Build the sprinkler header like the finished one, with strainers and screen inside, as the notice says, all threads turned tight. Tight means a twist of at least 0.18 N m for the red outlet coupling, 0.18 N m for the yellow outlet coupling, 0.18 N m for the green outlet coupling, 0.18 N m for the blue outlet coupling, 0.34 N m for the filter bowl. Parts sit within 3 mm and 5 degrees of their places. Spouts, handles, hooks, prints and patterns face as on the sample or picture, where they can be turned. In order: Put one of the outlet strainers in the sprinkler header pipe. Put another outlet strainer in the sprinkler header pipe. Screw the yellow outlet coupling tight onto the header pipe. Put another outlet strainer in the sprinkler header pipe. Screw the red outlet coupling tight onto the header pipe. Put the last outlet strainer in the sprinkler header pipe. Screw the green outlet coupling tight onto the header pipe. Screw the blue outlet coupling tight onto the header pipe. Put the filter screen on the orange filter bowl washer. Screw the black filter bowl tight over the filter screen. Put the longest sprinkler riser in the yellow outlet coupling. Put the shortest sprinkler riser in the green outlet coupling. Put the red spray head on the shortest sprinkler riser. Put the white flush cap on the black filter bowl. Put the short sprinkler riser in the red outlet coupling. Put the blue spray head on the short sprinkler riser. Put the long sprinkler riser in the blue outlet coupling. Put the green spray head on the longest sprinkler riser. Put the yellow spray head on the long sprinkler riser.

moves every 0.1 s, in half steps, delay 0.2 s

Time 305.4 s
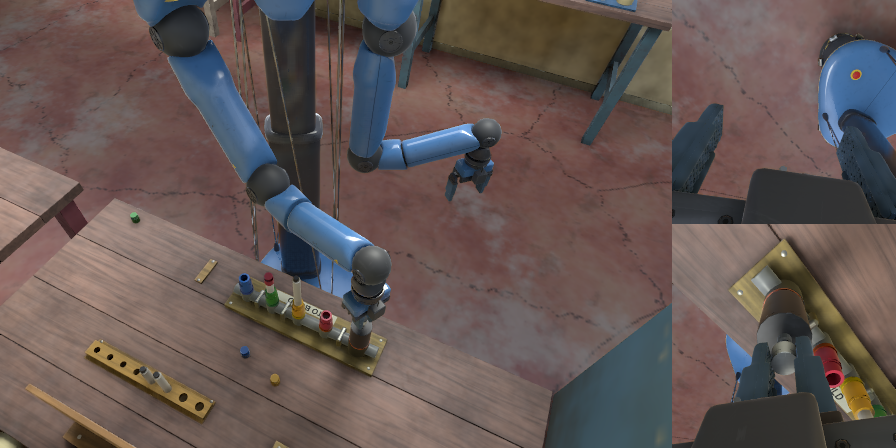C552 R523744366500600500418500442020e468693424 L604754475500600500406500467094e527718476

R497516500
R499512501
R500514500
R500514500
R500510500
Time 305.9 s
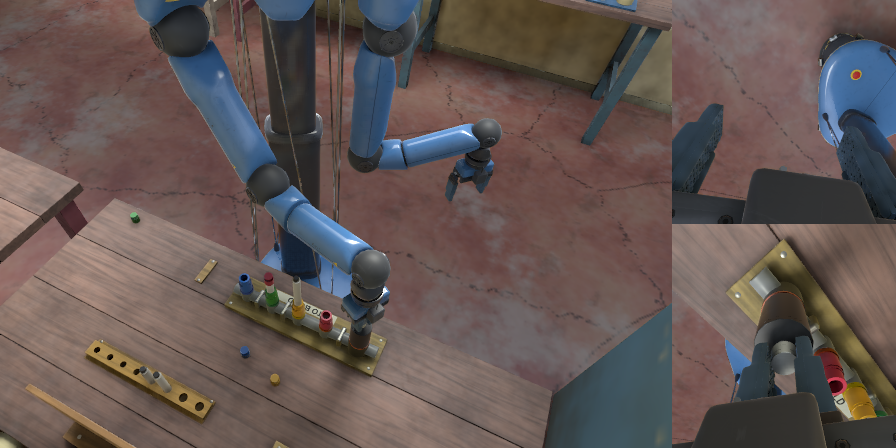C552 R523748366500600500418500442020e468693424 L604754475500600500406500467094e527718476

hold
hold
R499510501
R500520500
R499528501
R499532501
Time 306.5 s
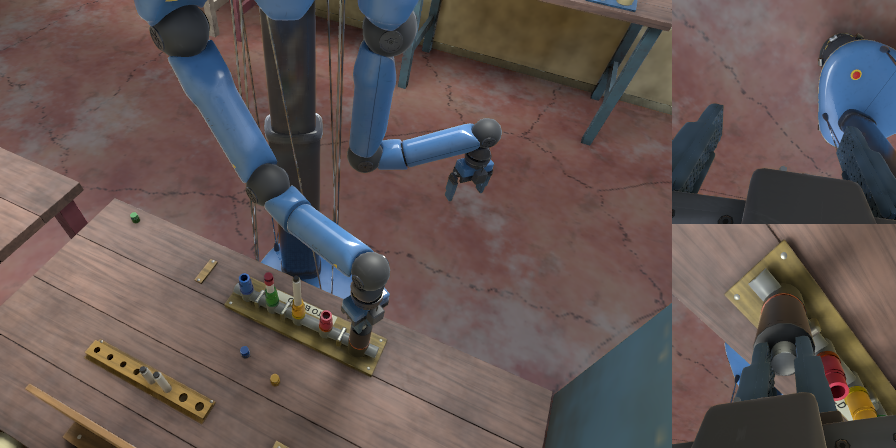C552 R523749366500600500418500442020e468693424 L604754475500600500406500467094e527718476

R499534501
hold
hold
hold
R499514501
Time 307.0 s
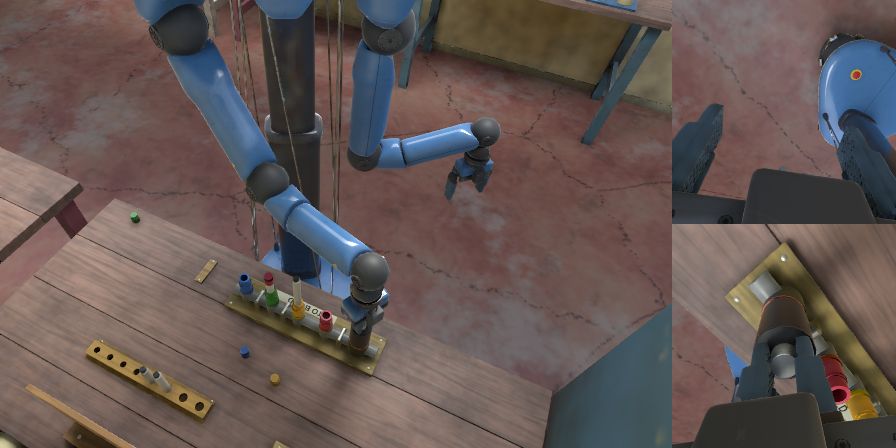C552 R523750366501600499418500442020e468693424 L604754475500600499406500467094e527718476

R499500501
R499498501
R499498501501500501500
hold
hold
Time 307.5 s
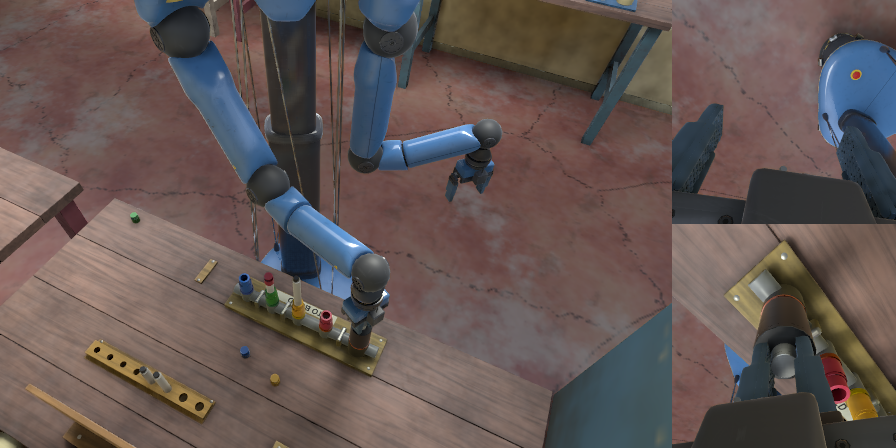C552 R523750366500600500419500442020e468694424 L604754474500600500406500467094e527718476

hold
hold
R499498501501500501515
hold
hold
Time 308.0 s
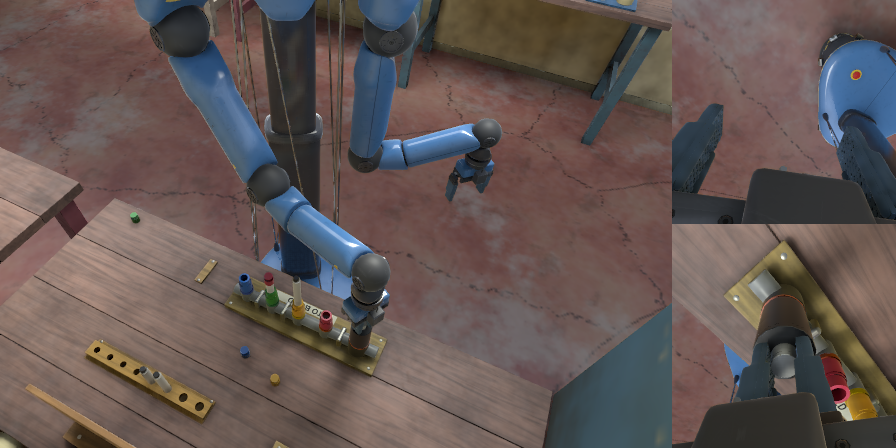C552 R523750366500600500419500442020e468693424 L604754475500600500406500467094e527718476

hold
hold
hold
R497486500
R490464499499500499500
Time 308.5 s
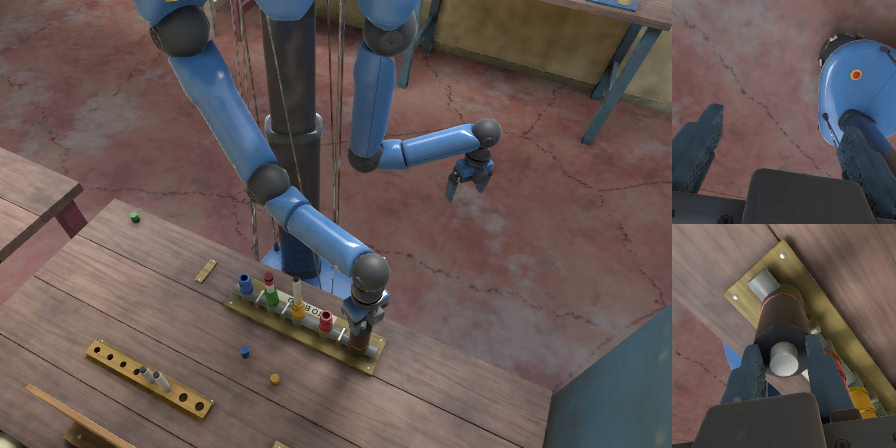C552 R523750366500600500419500442035e468693424 L604754475500600500406500467094e527718476

R467460493499498499500
R432476487497496497500
R408492483496498496500
R399500483496498496500
R399502483496496499500
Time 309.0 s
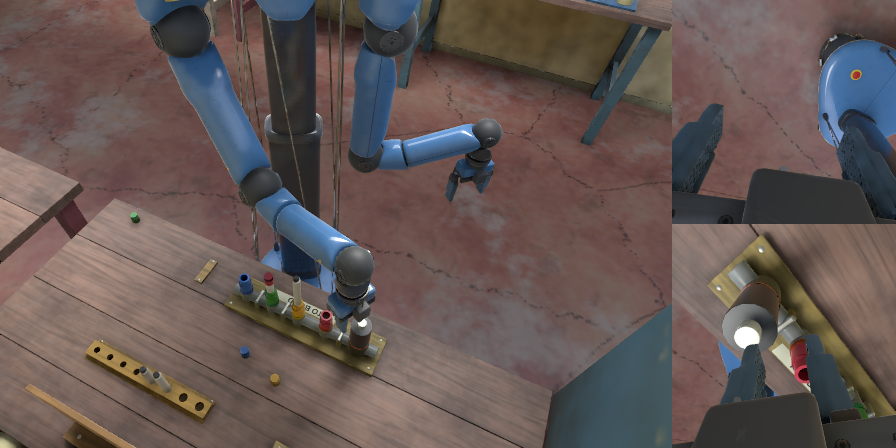C552 R510743363502600497419500441035e459700426 L604754475500600500406500467094e527718476

R401504482496496499500
R404504482494498497500
R404504482494498497500
R404504482496496499500
R401504482497496497500
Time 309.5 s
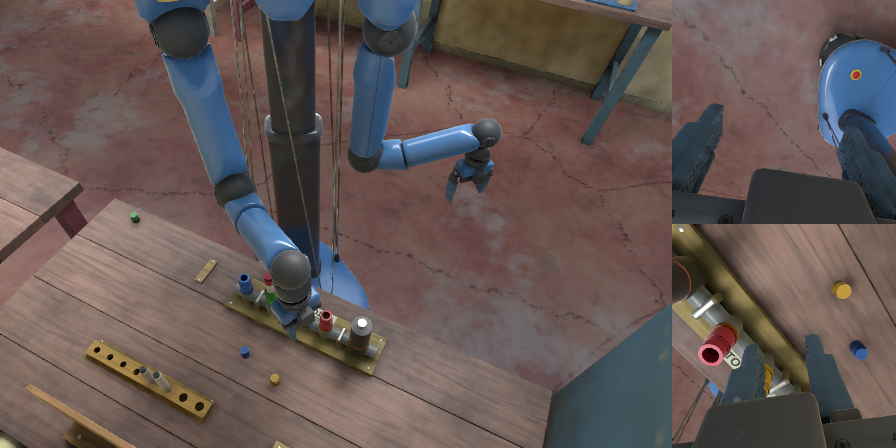C552 R485744359505600493421500439035e447706430 L604754475500600500406500467094e527718476

R401504482496498496500
R404502482494498497500
R404502482496496499500
R402504483496496499500
R402506483496498496500
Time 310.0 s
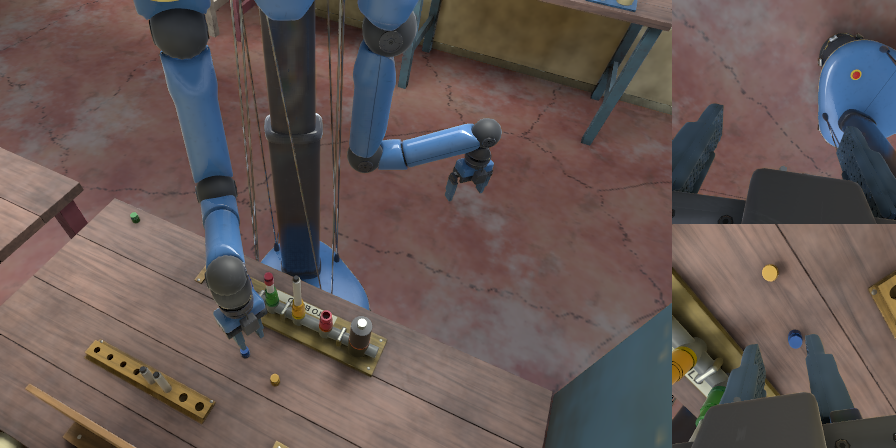C552 R457745353509599489423500436035e435710434 L604754475500600500406500467094e527718476

R404508482496498496500
R404512482494498497500
R404516482494498497500
R405522483496496499500
R405524483496496499500
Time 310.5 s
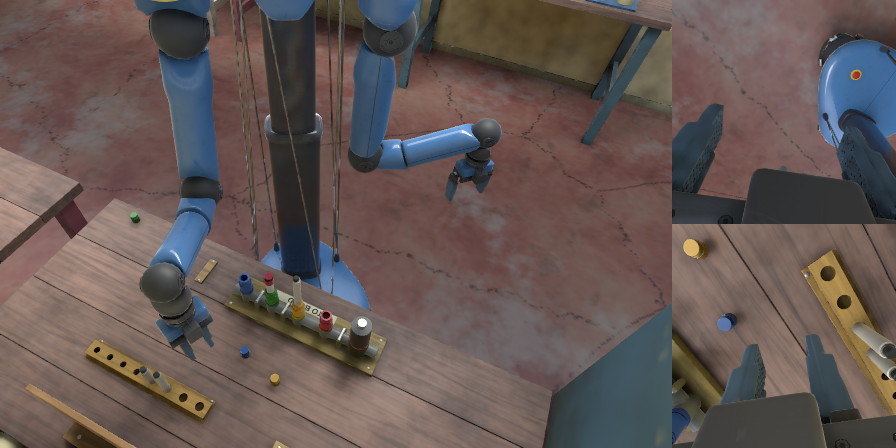C552 R430747348513598485425500434035e425711434 L604754475500600500406500467094e527718476

R408528483496498496500
R411532483496498496500
R422530486496498499500
R442524491497498500500
R466514495
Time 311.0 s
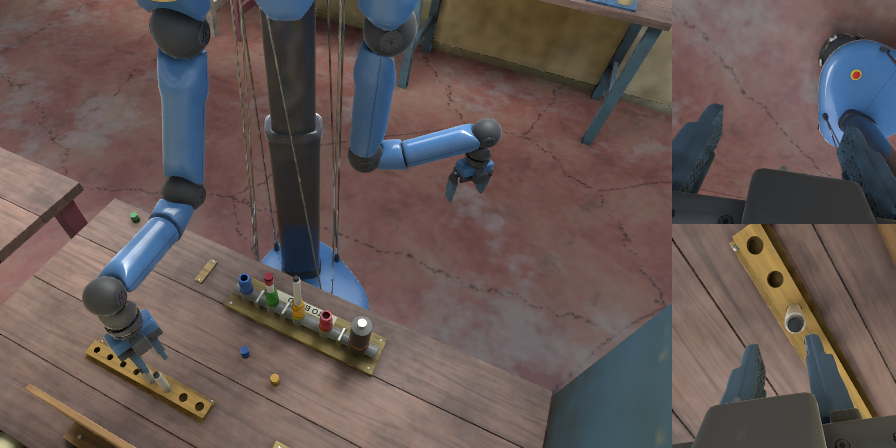C552 R402756343517597482427500431035e414709430 L604754475500600500406500467094e527718476

R487504496
R500500500
hold
hold
R500500500499500499500
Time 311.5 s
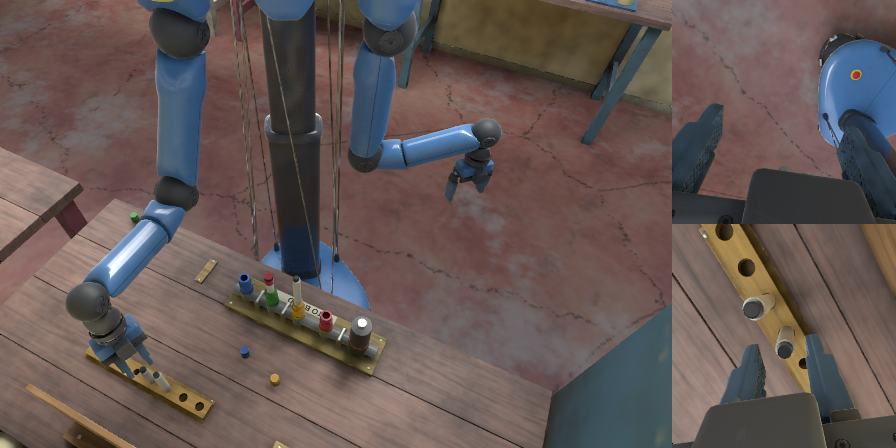C552 R398758343517597482428500431035e412708429 L604754475500600500406500467094e527718476

R500504500
R500518500
R501532501
R501540501
R500542500
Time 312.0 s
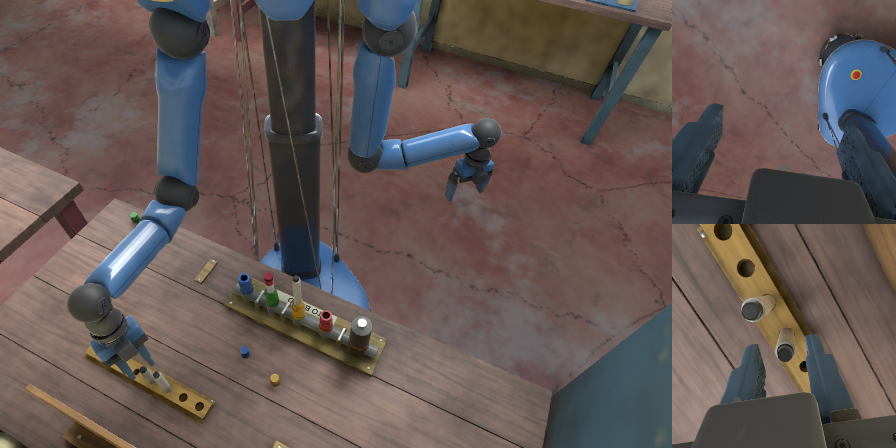C552 R398761343518597481428500431035e412708430 L604754475500600500406500467094e527718476

R500534500
R500524500
R500512500
hold
hold
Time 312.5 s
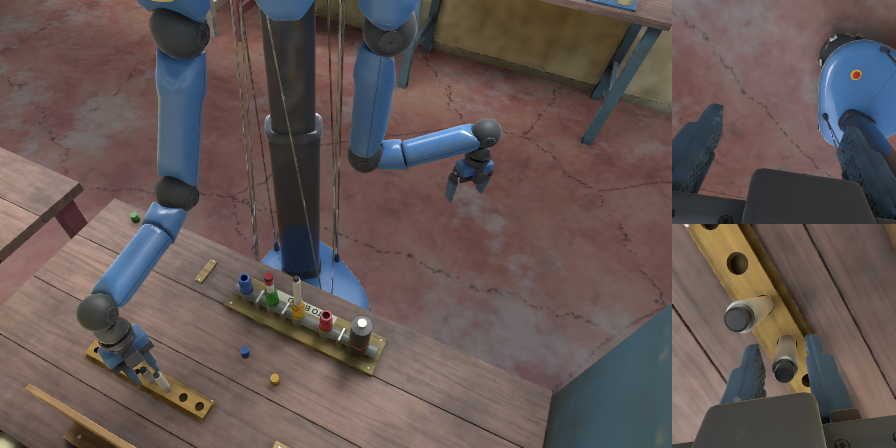C552 R398770343518597481428500431035e412708430 L604754475500600500406500467094e527718476

R501500501500500500465
hold
hold
hold
hold
hold
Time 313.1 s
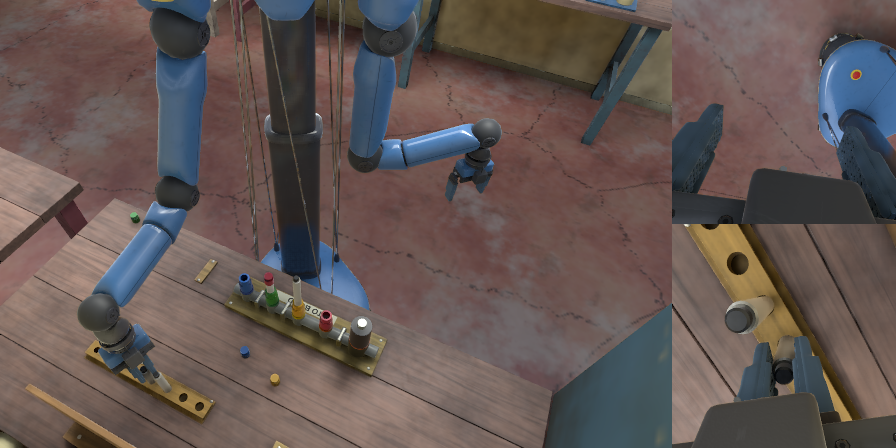C552 R398770343518597481428500431017e412708430 L604754475500600500406500467094e527718476

R499494501
R500470500
R503446500
R513442504
R520452508
R514474505
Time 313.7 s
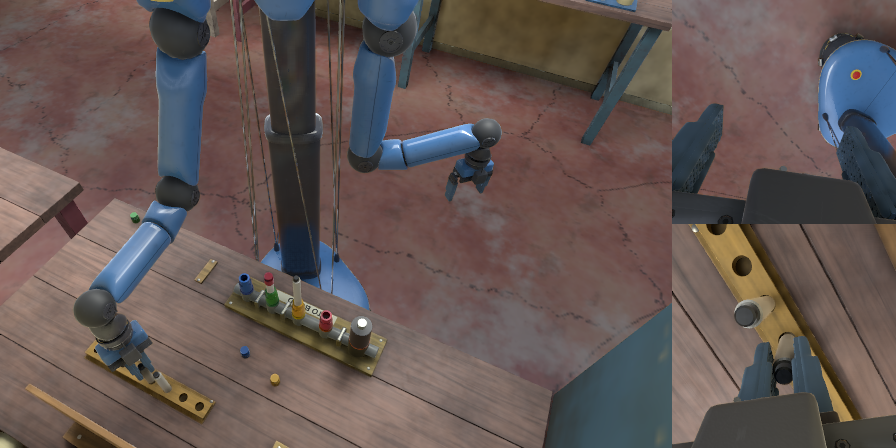C552 R398764343518597481428500431017e413708430 L604754475500600500406500467094e527718476

R504492501
hold
hold
hold
hold
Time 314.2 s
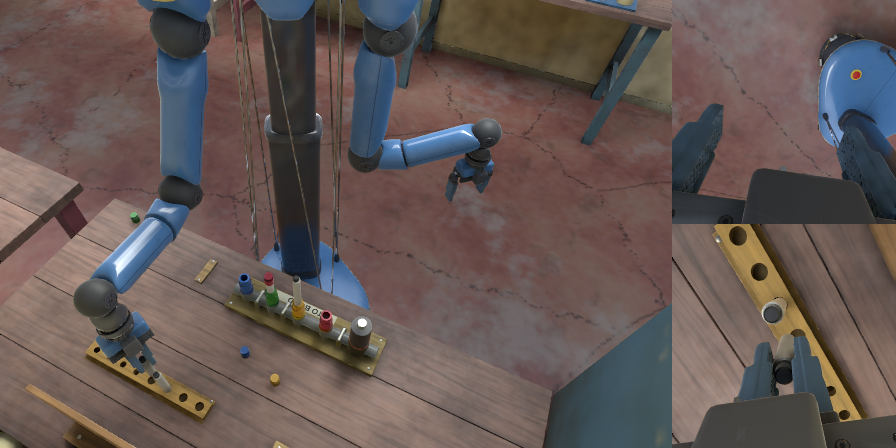C552 R401757344518597481428500431017e414709431 L604754475500600500406500467094e527718476

R521488507500502500500
R547476515
R568466522
R580458524
R585456527500502500500
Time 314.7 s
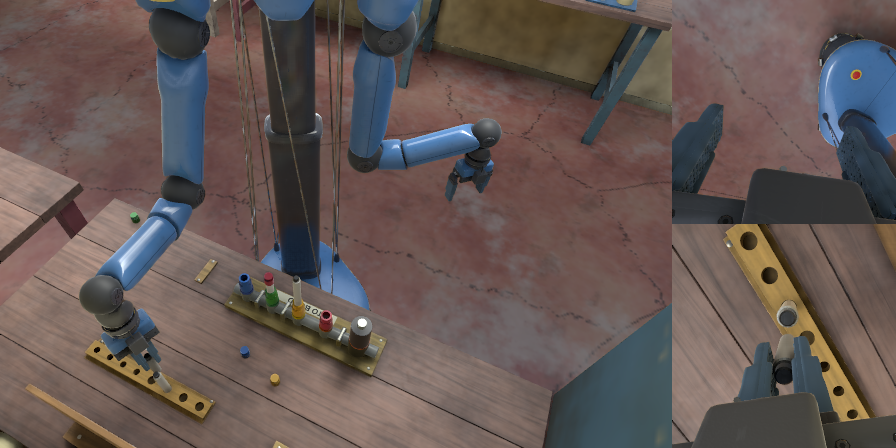C552 R406755345518597481427500432017e416710433 L604754475500600500406500467094e527718476

R585456527
R587458525501502499500
R587460525
R588464527
R590468528
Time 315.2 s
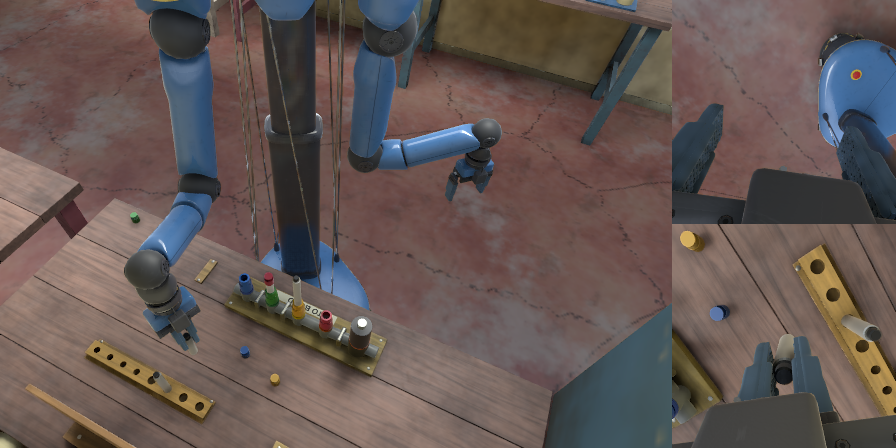C552 R429743352517597480426499433017e423713439 L604754475500600500406500467094e527718476

R592476528501502499500
R594482527
R594488530500502500500
R594494530
R595502528
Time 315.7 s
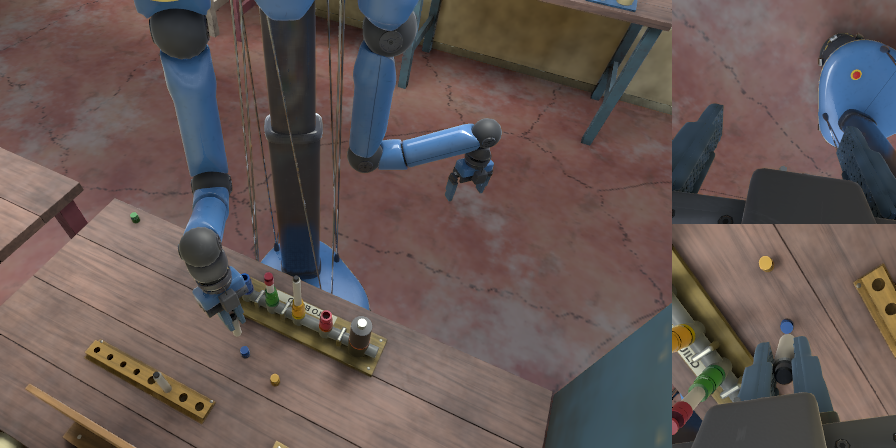C552 R455735360517597481425500434017e431714442 L604754475500600500406500467094e527718476

R594506527500502497500
R592512528
R594514530
R594514530500502500500
R588514527
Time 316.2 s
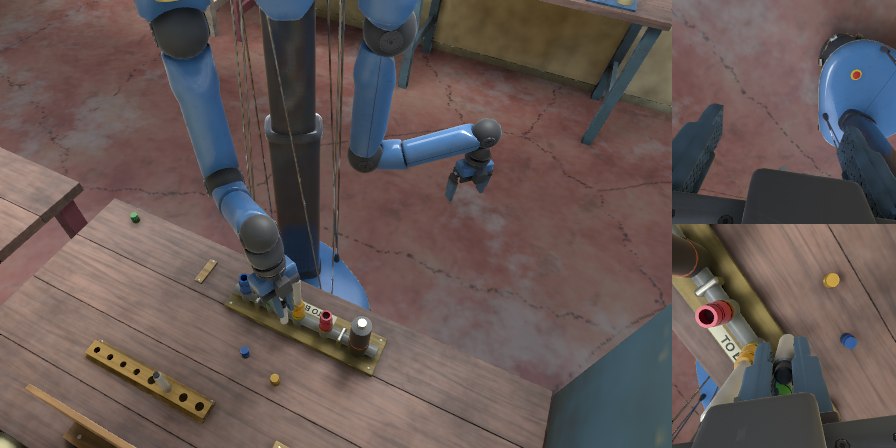C552 R484737369517597480424500435017e440713444 L604754475500600500406500467094e527718476

R568512522
R547508515
R524504510
hold
hold
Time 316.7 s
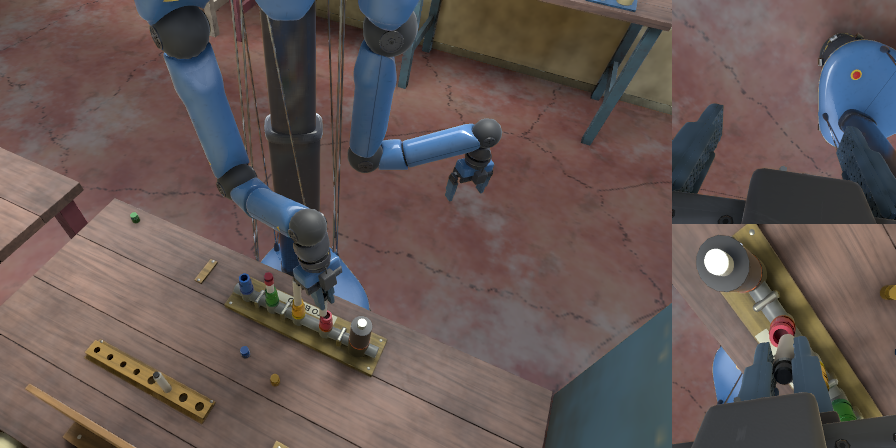C552 R502740375516597480423499436017e445712444 L604754475500600500406500467094e527718476

hold
R499510499
R499518499
R500518500
R500516500
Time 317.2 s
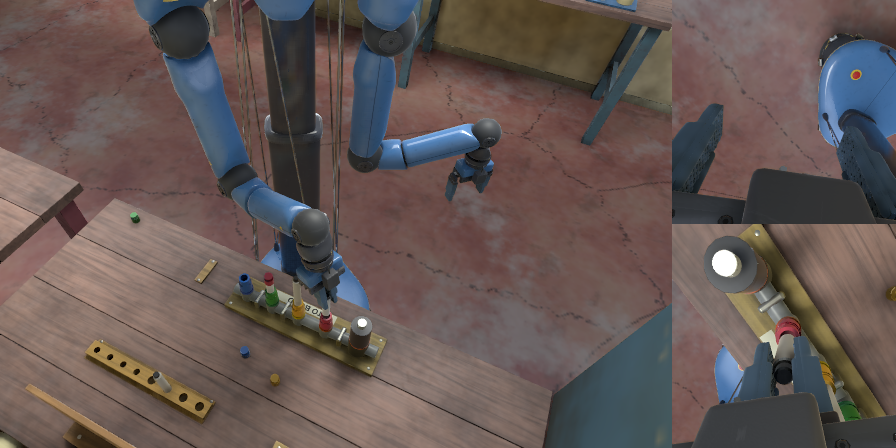C552 R503741375516597480423500436017e446712444 L604754475500600500406500467094e527718476

R500516500
R499518501
hold
hold
R500500500
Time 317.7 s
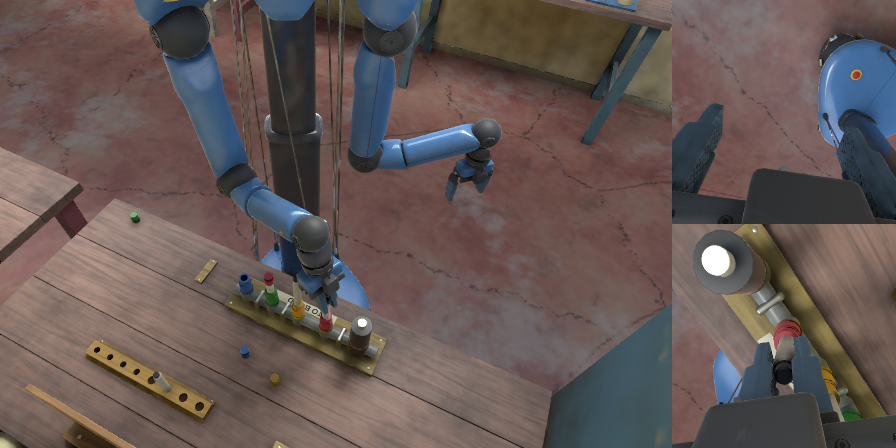C552 R503746375517597480423500436017e445713445 L604754475500600500406500467094e527718476

hold
R500500500
R500508500
R499520501501500501500
R499524501503500503500
R499532501
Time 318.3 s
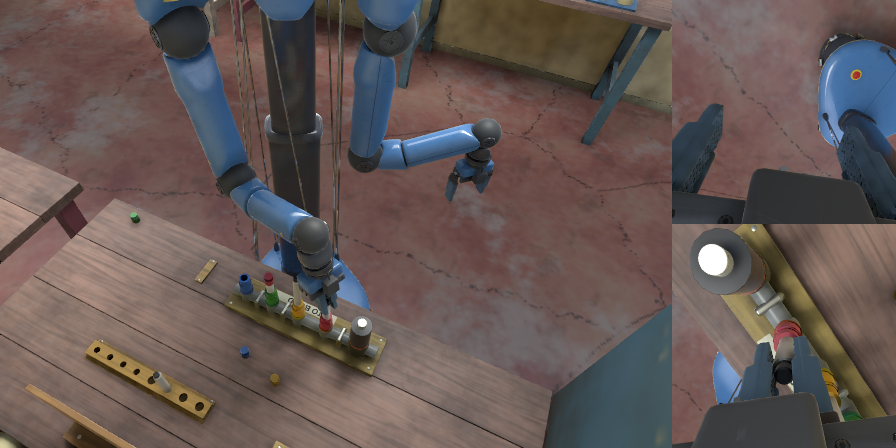C552 R503747375516597480423500436017e444713446 L604754475500600500406500467094e527718476

R499534501
hold
R499534501506500503500
hold
R499532501
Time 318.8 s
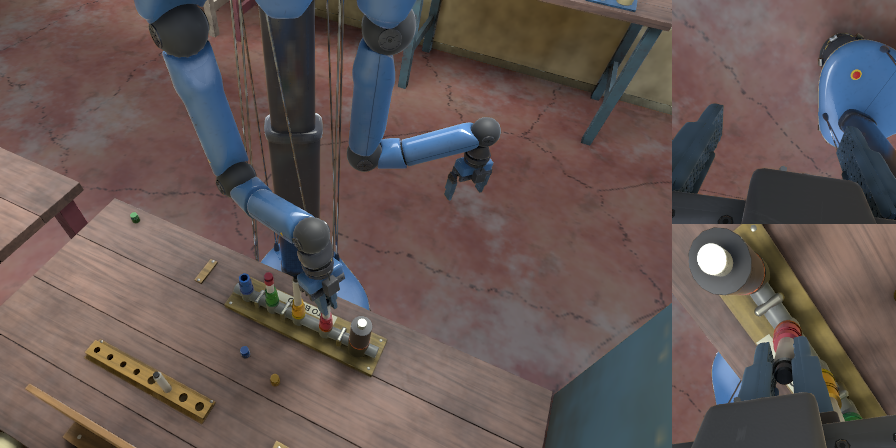C552 R503747375516597480423499436017e445712445 L604754475500600499406500467094e527718476

R499516501503500500500
R499500501500500500500
R499498501
hold
R499496501
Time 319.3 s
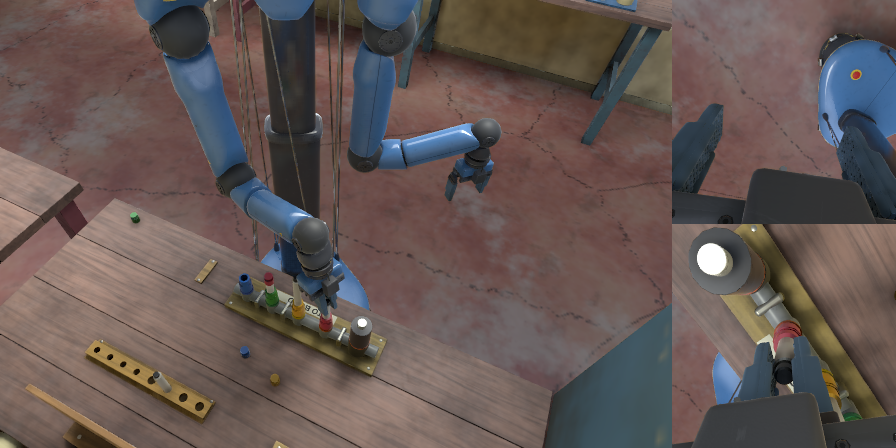C552 R503747375517597480423500436017e444713446 L604754475500600500406500467094e527718476

hold
R500496500500500500500
hold
R500496500500500500524
hold
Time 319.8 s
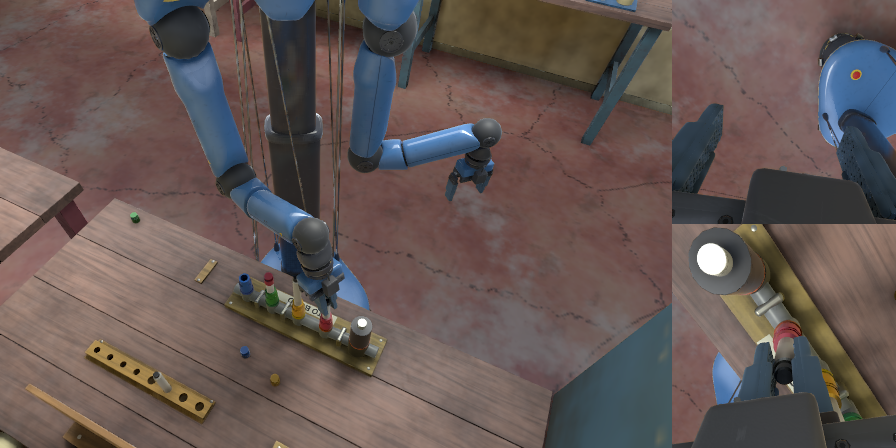C552 R503747375517597480423500436017e444713446 L604754475500600500406500467094e527718476

hold
hold
R499500501
hold
R500498500
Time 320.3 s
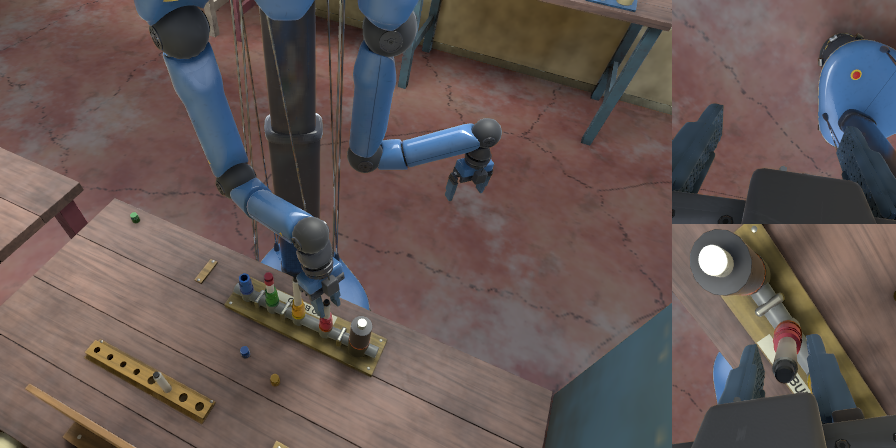C552 R503747375517596480423500436041e444713446 L604754475500600500406500467094e527718476

R500474500
R494448497
R473446479497504497500
R447458460494506494500
R427484446490508493500
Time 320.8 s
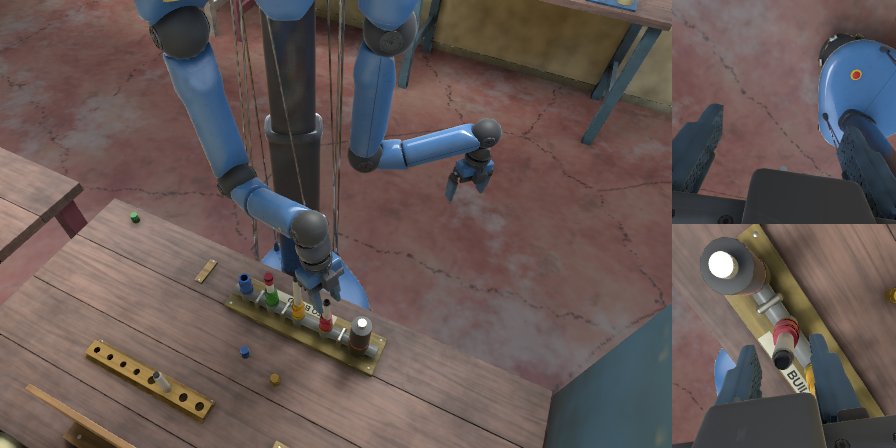C552 R502739374517596479423500436041e445712444 L604754475500600500406500467094e527718476

R416512446490510493500
R413534455490510493500
R415546465489508492500
R420558479490508493500
R426568490490508496500
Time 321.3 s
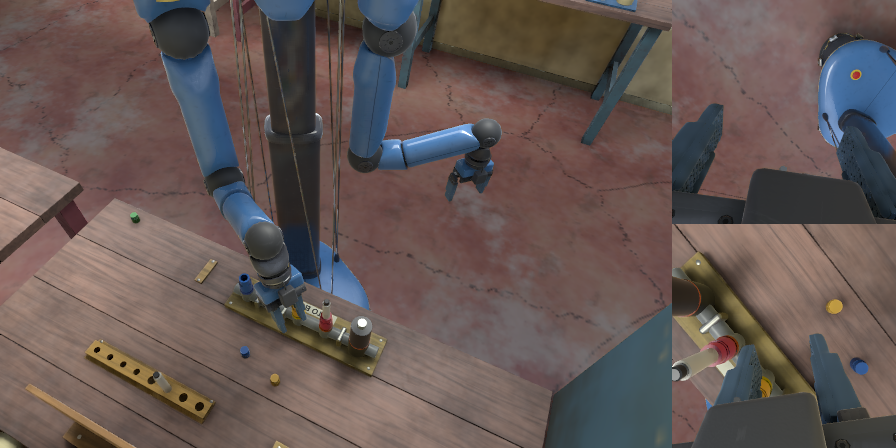C552 R481741360522593469418500443041e437714445 L604754475500600500406500467094e527718476

R431576500490506496500
R435580507493506496500
R439582511493506496500
R442578511491506497500
R453562511494504497500
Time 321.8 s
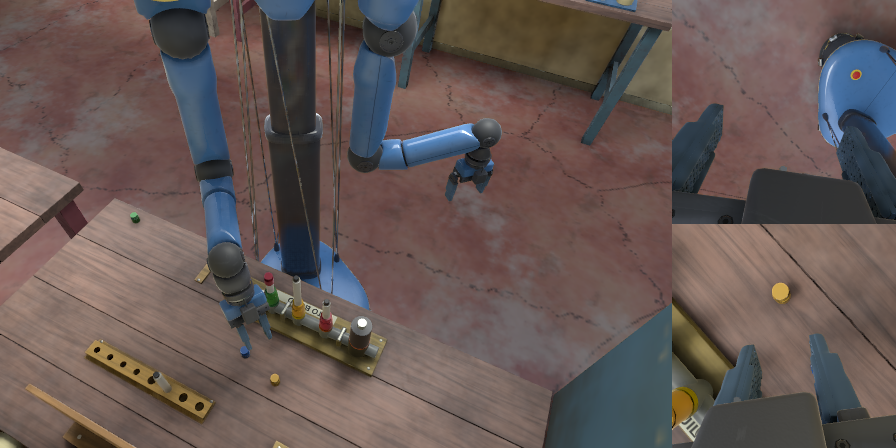C552 R461761359524589461415501448041e428717458 L604754475500600500406500467094e527718476

R468544508496502499500
R483522503497502500500
hold
R500500500
hold
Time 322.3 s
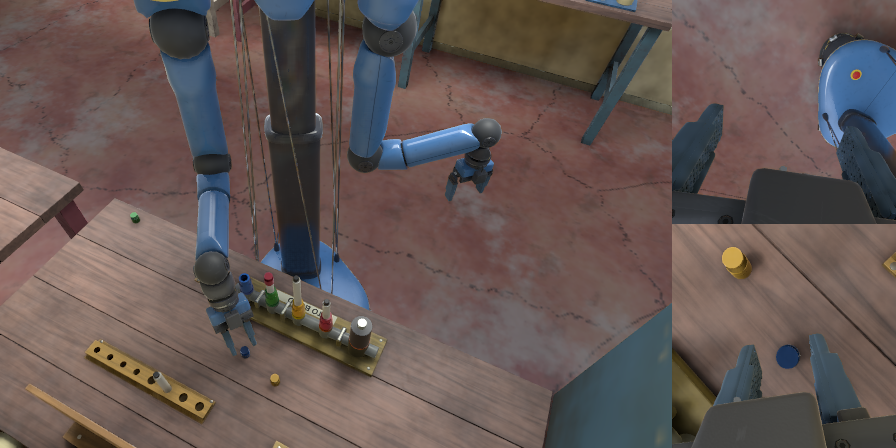C552 R452774361525586456413500450041e426718466 L604754475500600500406500467094e527718476

R500504500
R500526500
R500546500
R500546500
R500534500
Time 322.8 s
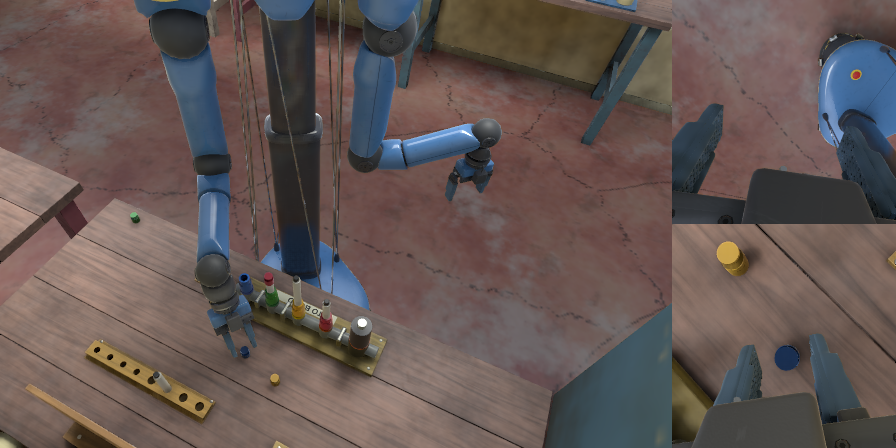C552 R452778361525587456413500451041e426718465 L604754475500600500406500467094e527718476

R500518500
hold
hold
hold
R500500500
R500500500500500500460
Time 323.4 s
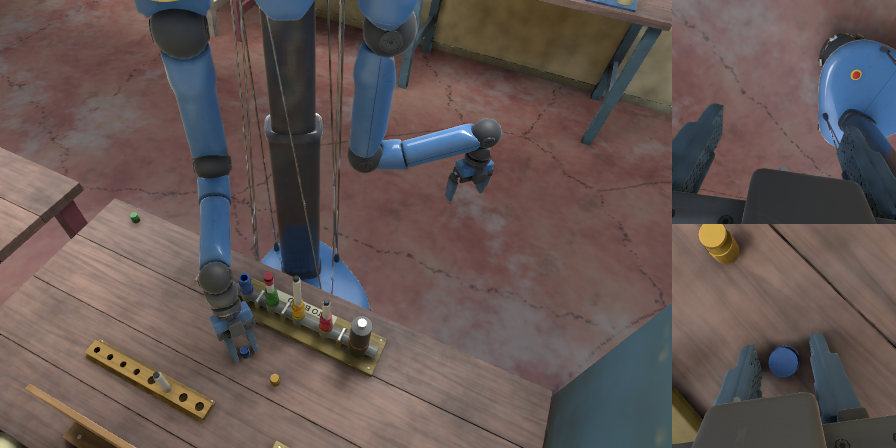C552 R452784361525587456413500451041e426718464 L604754475500600500406500467094e527718476

hold
hold
hold
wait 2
R500488500
R500466500
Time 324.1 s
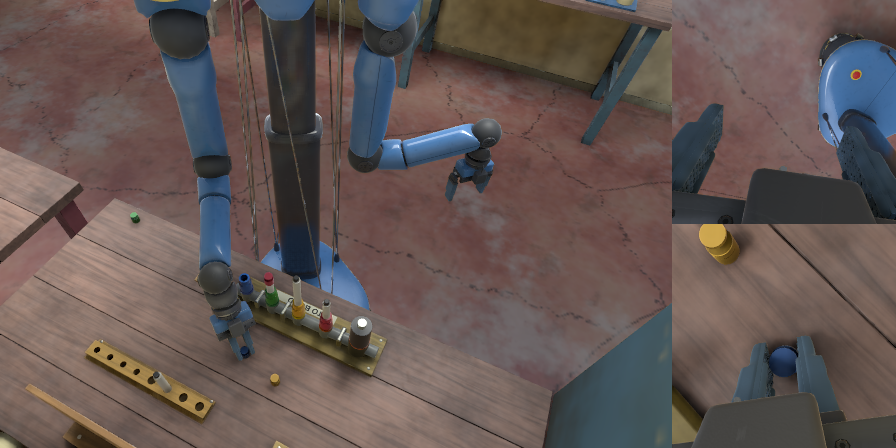C552 R452784361525587456413500451022e426718464 L604754475500600500406500467094e527718476

R496442499
R490422496
R482412493
R473410491
R469412489500498500500
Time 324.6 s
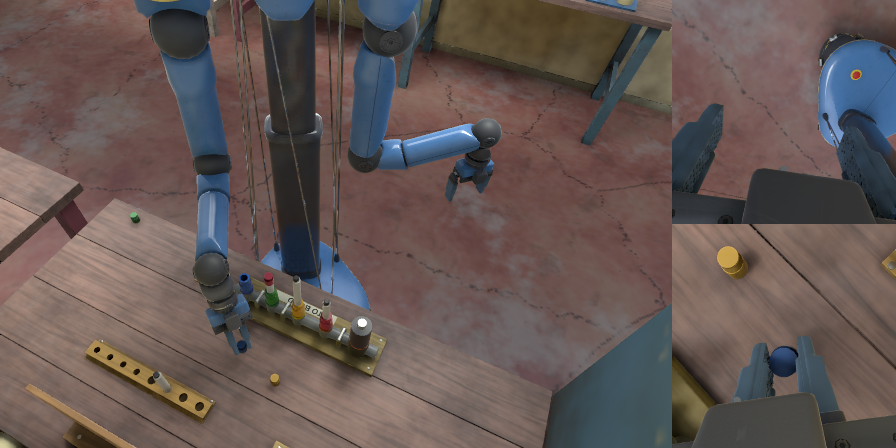C552 R451772361525586456413500451022e426718465 L604754475500600500406500467094e527718476

R470414488
R470414488
R470416488
R474426489500498500500
R480446492
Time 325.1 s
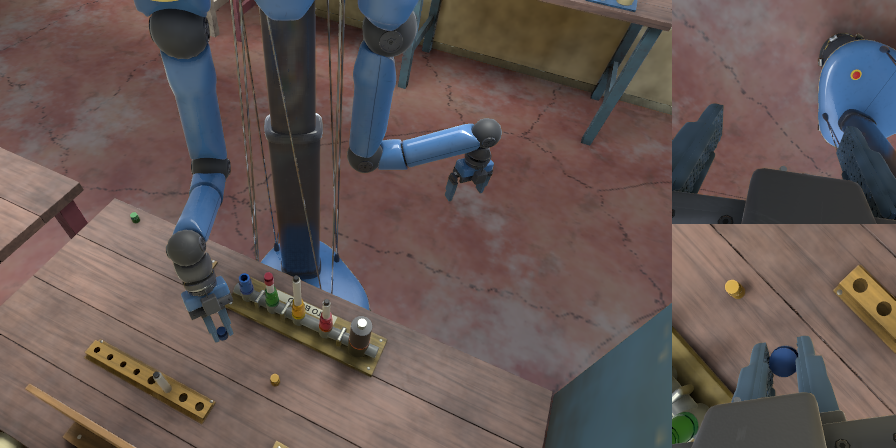C552 R442745357525586456413500450022e425717458 L604754475500600500406500467094e527718476

R489468495
R496486499
hold
hold
hold
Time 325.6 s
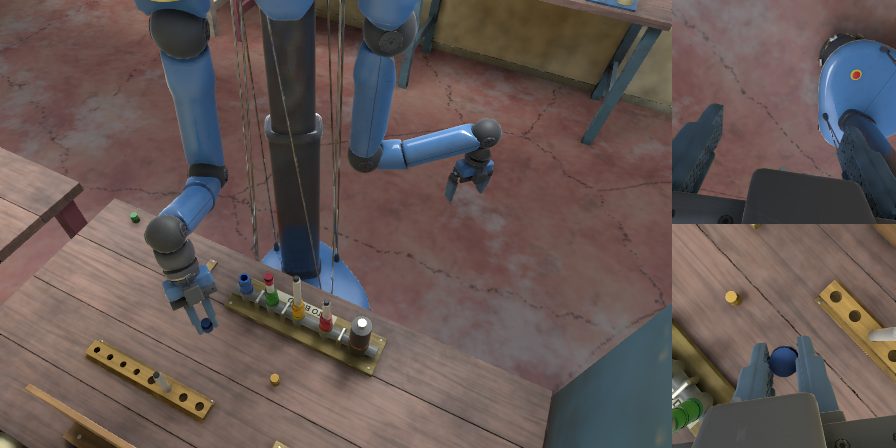C552 R438734356525586457414500449022e425717454 L604754475500600500406500467094e527718476

B500502500
B500508500
B500517500
B500526500
B500535501
B500541501
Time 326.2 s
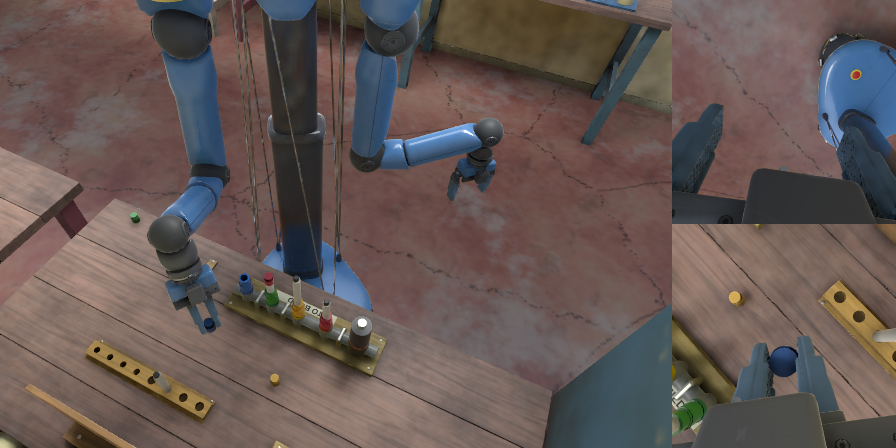C552 R442735356526586457414500449022e431717455 L608753475501600500406501467094e534718477

B500546500
B500549500
B500552501
B501552501
B501551500
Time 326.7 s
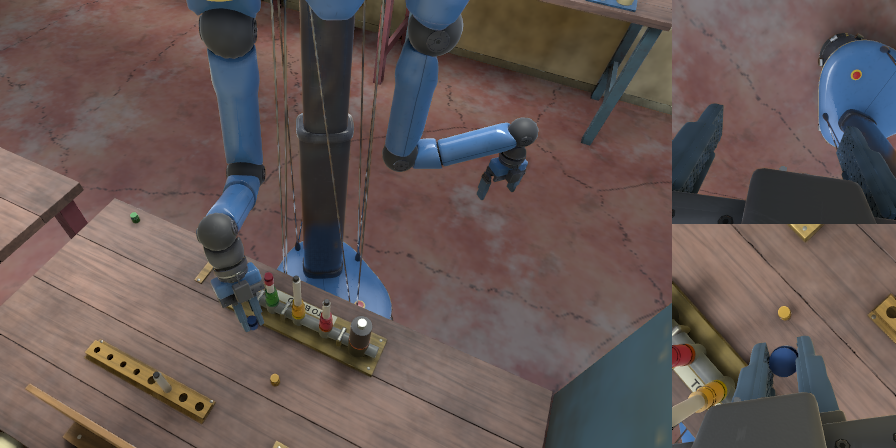C552 R465734358525586457414500449022e452717456 L631754477500600500406500467094e554718478

B500548500
B500544501
B500539501
B500533501
B500525500
